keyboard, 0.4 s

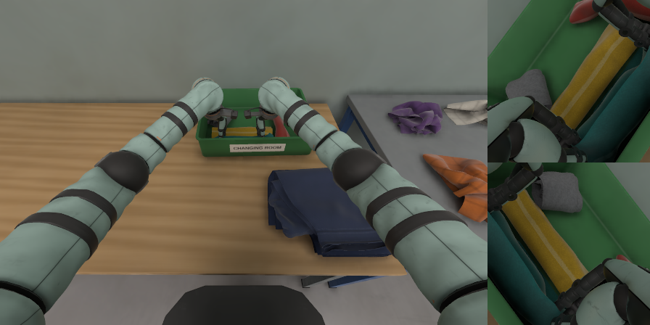R 65 476 500, 4 96 -29, -14 29 95, 1, tips 11 29 105, 20 42 105, 3 42 107. L -81 476 498, -4 96 -29, -13 -29 -95, 0, tips 13 -32 105, 19 -42 106, 4 -44 105. Base. Head 0 43. Camera 541, 0 79 62, 100 0 0

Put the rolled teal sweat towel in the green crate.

R> f11 w9 i1 x1 L> f11 w9 i1
